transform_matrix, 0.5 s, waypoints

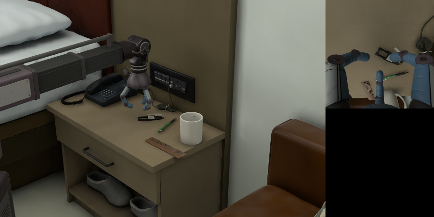R 612 -505 553, 0 0 -100, 16 -99 0, 50, tips 0 -33 134, 28 17 134, -28 17 134. Camera -1244 -699 1431, 90 5 -43, 5 -100 -1
matrix: 0.987 0.161 -0.003 0.612 0.161 -0.987 0.001 -0.505 -0.003 -0.002 -1.000 0.553; gripper: 0.050; thumb: 0.000 -0.033 0.134; index: 0.028 0.017 0.134; middle: -0.028 0.017 0.134

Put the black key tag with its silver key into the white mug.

matrix: 0.987 0.163 -0.002 0.612 0.163 -0.987 0.002 -0.505 -0.001 -0.002 -1.000 0.497
